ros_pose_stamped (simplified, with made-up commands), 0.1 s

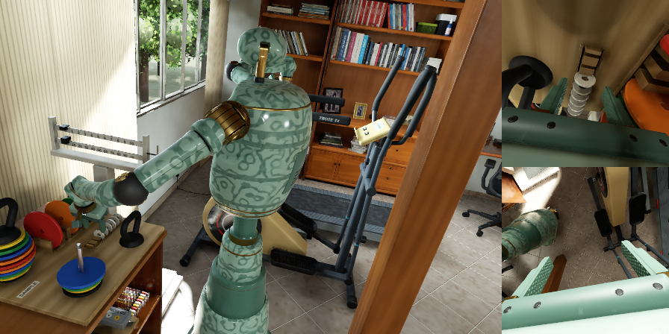R 85 -598 465, 0 0 -100, 0 -100 0, 110. L 470 329 94, 12 -31 -94, 98 19 6, 56. Base. Camera -352 1074 853, 29 -87 -41, -92 -37 12
right_pose: {position: {x: 0.0847, y: -0.5977, z: 0.4653}, orientation: {x: 1.000, y: -0.001, z: -0.002, w: 0.001}}
right_gripper: {position: 0.1100}
left_pose: {position: {x: 0.4701, y: 0.3286, z: 0.0943}, orientation: {x: 0.629, y: 0.759, z: -0.085, w: 0.147}}
left_gripper: {position: 0.0560}
base: {forward: 0.0000, left: 0.0000, turn_left: 0.000}

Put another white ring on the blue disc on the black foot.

right_pose: {position: {x: 0.0843, y: -0.5980, z: 0.4652}, orientation: {x: 1.000, y: -0.001, z: -0.001, w: 0.001}}
left_pose: {position: {x: 0.4761, y: 0.3194, z: 0.0740}, orientation: {x: 0.639, y: 0.749, z: -0.112, w: 0.134}}
base: {forward: -0.0001, left: -0.0003, turn_left: 0.000}
